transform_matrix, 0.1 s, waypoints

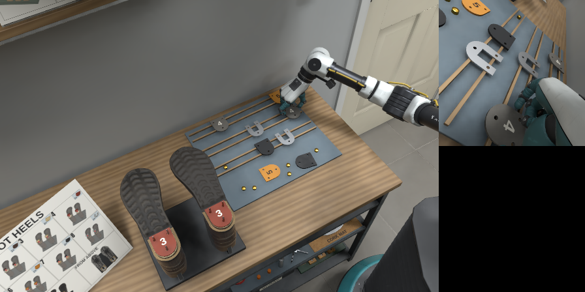R 503 -567 805, 0 -1 -100, 82 57 -1, 36, tips 15 11 114, 15 82 113, 6 44 73, -10 40 65, -21 39 58. Base. Camera 585 443 1956, 12 -58 -81, -99 -11 -7
matrix: -0.568 0.823 -0.001 0.503 0.823 0.568 -0.007 -0.567 -0.005 -0.005 -1.000 0.805; gripper: 0.036; thumb: 0.015 0.011 0.114; index: 0.015 0.082 0.113; middle: 0.006 0.044 0.073; ring: -0.010 0.040 0.065; little: -0.021 0.039 0.058
base: 0.000 0.000 0.000

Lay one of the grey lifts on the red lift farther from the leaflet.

matrix: -0.562 0.827 0.002 0.503 0.827 0.562 0.003 -0.566 0.002 0.004 -1.000 0.794; gripper: 0.037; thumb: 0.015 0.012 0.115; ring: -0.010 0.040 0.064; little: -0.022 0.040 0.059
